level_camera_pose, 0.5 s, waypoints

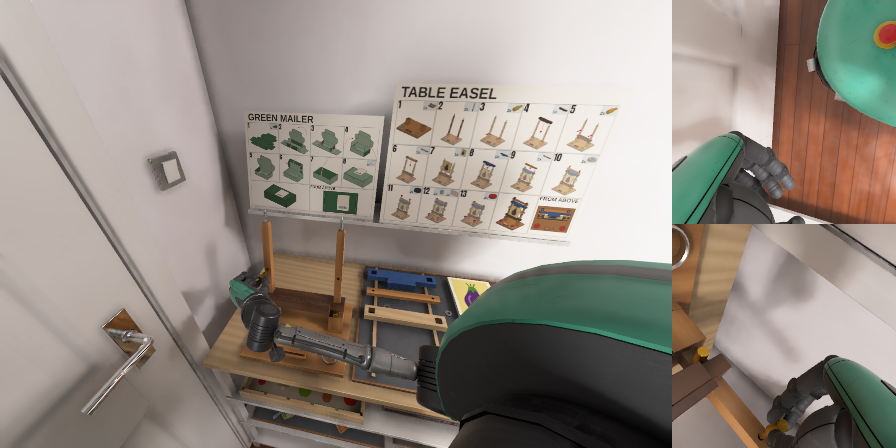R -200 460 443, 13 18 97, -96 27 7, 4, tips 15 37 123, 24 54 125, 6 57 125, -10 43 56, -22 42 51. L -288 969 -306, 27 72 -64, 50 -67 -54, 25, tips 15 -27 124, 21 -67 126, 4 -66 125, -12 -68 122, -27 -70 109. Base. Head -36 31. Camera 1451, 1 53 85, 100 -1 0
R450615361513518597404527507004t500500500i500500500m500500500r500500500l500500500 L428742173527572436550433446025t500500500i500500500m500500500r500500500l500500500 B500500500 E500500

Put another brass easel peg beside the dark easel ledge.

R450615362512518598404527506000t500514495i498493497m500492496r500499500l501499500 L428742173527572436551433446025i500500499m500501500l500499500
